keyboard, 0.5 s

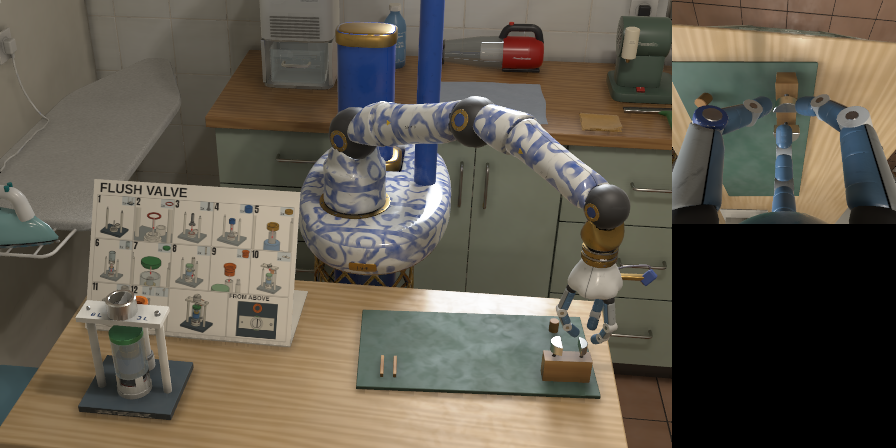R 438 988 1299, 0 100 -1, -56 0 -83, 27, tips 0 -22 146, 19 11 146, -19 11 146. Base. Camera 1102, -1 51 86, 100 1 0

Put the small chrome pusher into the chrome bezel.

> f14 s3
